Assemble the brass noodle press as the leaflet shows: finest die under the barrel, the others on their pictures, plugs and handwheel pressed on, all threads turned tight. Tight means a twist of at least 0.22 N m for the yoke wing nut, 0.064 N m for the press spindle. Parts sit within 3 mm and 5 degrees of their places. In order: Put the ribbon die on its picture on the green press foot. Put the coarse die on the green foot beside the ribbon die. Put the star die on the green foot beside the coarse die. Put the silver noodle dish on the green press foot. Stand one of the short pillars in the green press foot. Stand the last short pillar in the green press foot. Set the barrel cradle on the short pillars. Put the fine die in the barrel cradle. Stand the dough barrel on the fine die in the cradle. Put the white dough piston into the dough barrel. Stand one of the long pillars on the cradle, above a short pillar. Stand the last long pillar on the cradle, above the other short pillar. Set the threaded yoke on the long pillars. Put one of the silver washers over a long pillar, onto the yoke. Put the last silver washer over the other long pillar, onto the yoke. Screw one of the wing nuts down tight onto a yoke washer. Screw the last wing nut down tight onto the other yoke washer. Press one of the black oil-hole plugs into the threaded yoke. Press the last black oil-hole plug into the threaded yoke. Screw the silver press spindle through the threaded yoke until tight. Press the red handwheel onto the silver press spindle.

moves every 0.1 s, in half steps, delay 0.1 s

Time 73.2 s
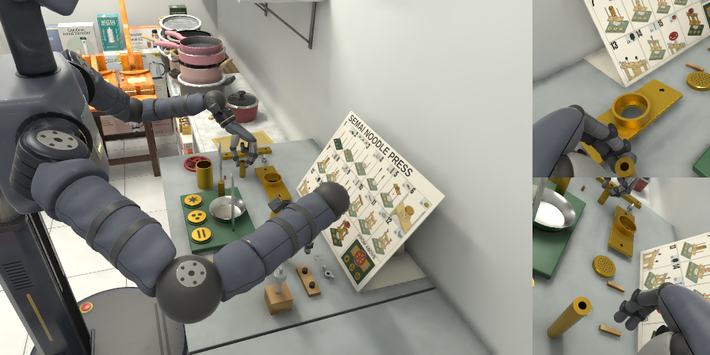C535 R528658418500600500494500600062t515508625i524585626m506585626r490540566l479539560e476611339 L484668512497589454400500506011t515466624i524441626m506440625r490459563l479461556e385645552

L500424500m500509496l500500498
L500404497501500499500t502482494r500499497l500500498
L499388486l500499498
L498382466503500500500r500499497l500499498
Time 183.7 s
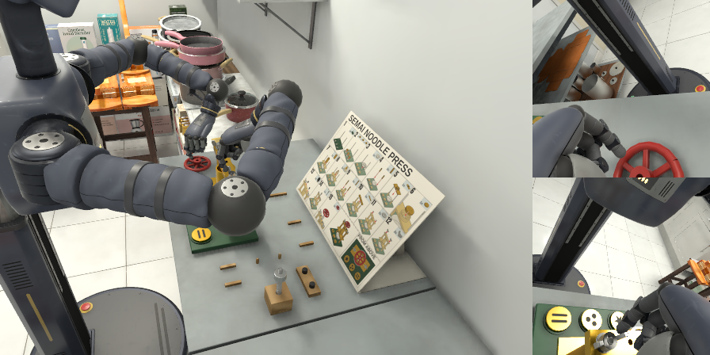C535 R485627443499600500402499522025t515519624i516575626m506544574r490540566l478539559e491594367 L443668526499600500553500585023t515479624i515427625m506457574r490459566l479461560e391597570

R538500499500502500500
R536500484i500498500e498494493
R524500470500502497500i500496500e496492480
R511502461500502497500i500494500e493496466
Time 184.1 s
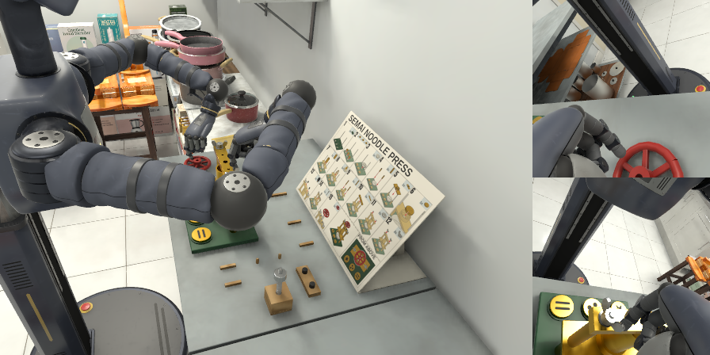C535 R493627442499600500403499523027t515519624i514580626m506544574r490540566l478539559e492594369 L443668526499600500553500585023t515479624i515427625m506457574r490459566l479461560e391597570

R494502459500502500500i501493499
R480500463i502493499
R466500475
R458500489499500499500i501499500
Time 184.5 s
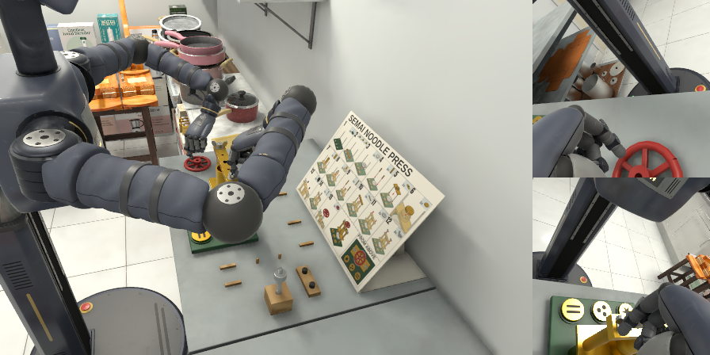C535 R491627435500600501403500525023t515519624i514571624m506543574r490540566l478539559e490594362 L444668526499600500553500585023t515479624i515427625m506457574r490459566l479461560e391597570

R461502508i501503501
R469502526499502501500i500505501
R485502535i500506501
R502500537
